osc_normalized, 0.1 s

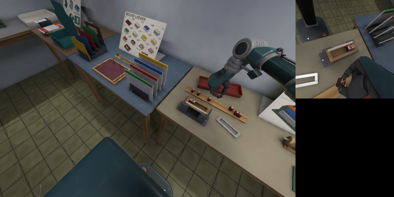R 602 -15 141, 20 -43 -88, -49 73 -47, 5, tips 15 32 124, 16 60 125, 6 44 64, -10 41 57, -21 41 52. Base. Camera 112 45 571, 45 38 -81, 63 -77 0

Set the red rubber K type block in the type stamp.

[-0.056, 0.038, 0.002, 0.027, 0.073, 0.236, 1.00, 0.000, 0.000, 0.000, 0.000, 0.000, 0.000, 0.000, 0.007, -0.009, 0.000, 0.000, 0.000, -0.006, 0.009, -0.007, 0.000, 0.000, 0.000]
